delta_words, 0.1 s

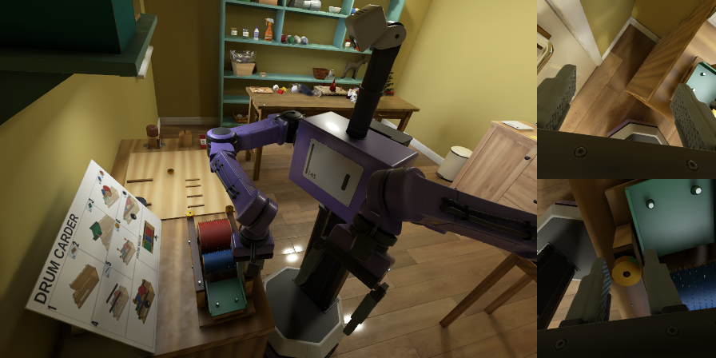R 24 589 409, 0 100 1, -98 0 -21, 34. L 147 403 236, -37 87 -33, -67 0 74, 94. Base. Camera 698, 7 58 81, 99 -13 0

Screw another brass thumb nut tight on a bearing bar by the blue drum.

R right 0 ccw 32 tipright 1 L right 0 B500500500
